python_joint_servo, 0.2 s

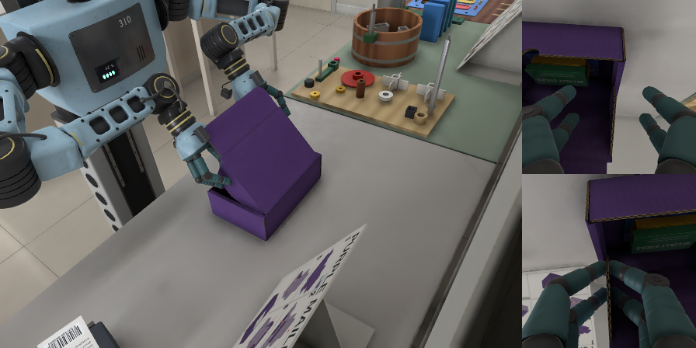R joints 83 37 -95 128 40 -88 9, 466 -71 925, 64 1 -77, 6 100 7, 0, tips 19 -8 130, 19 5 131, -19 6 130, -19 -6 129. L joints 64 51 -73 138 -139 93 171, 441 135 935, 58 -1 -81, -3 100 -3, 75, tips 19 46 131, 19 -45 131, -19 -45 131, -19 47 131. Torso joints 661. Base. Camera 917 -492 1486, -47 57 -67, 81 58 -8
right.servo_j([1.448, 0.644, -1.652, 2.234, 0.700, -1.530, 0.153])
right.gripper.move(0.000)
right.move_thumb(0.019, -0.008, 0.130)
right.move_index(0.019, 0.005, 0.131)
right.move_middle(-0.019, 0.006, 0.130)
right.move_ring(-0.019, -0.006, 0.129)
left.servo_j([1.117, 0.895, -1.275, 2.407, -2.428, 1.620, 2.992])
left.gripper.move(0.075)
left.move_thumb(0.019, 0.046, 0.131)
left.move_index(0.019, -0.045, 0.131)
left.move_middle(-0.019, -0.045, 0.131)
left.move_ring(-0.019, 0.047, 0.131)
torso.move(0.661)
base.move(0.000, 0.000, 0.000)

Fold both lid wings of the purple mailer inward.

right.servo_j([1.446, 0.643, -1.649, 2.220, 0.726, -1.520, 0.137])
right.move_thumb(0.019, 0.010, 0.120)
right.move_index(0.019, -0.024, 0.111)
right.move_middle(-0.019, -0.022, 0.112)
right.move_ring(-0.019, 0.021, 0.113)
left.servo_j([1.158, 0.879, -1.193, 2.394, -2.159, 1.713, 2.935])
left.move_thumb(0.019, 0.047, 0.131)
left.move_index(0.019, -0.046, 0.131)
left.move_middle(-0.019, -0.046, 0.131)
left.move_ring(-0.019, 0.046, 0.132)
